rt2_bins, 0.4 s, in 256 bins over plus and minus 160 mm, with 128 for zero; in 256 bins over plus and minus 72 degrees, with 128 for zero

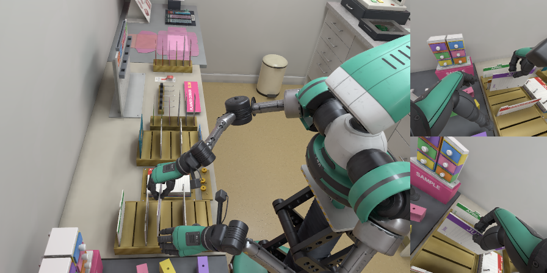R 604 -45 150, 13 0 -99, 98 -13 13, 0, tips 15 39 124, 23 52 125, 7 52 125, -9 40 59, -21 40 54. L 547 114 171, 0 -56 -83, -100 0 -1, 96, tips 15 12 123, 21 -106 124, 4 -106 125, -13 -107 122, -28 -104 102. Base. Camera 640 632 1001, -18 -73 -65, -98 16 9

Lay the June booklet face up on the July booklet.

0 124 111 168 141 141 107 254 128 128 128 128 128 128 128 128 128 127 129 126 128 129 126 128 128 128 128 128 128 0 128 128 128 128 128 128 128 128 128 128 128 128 128 128 128 128 128 128
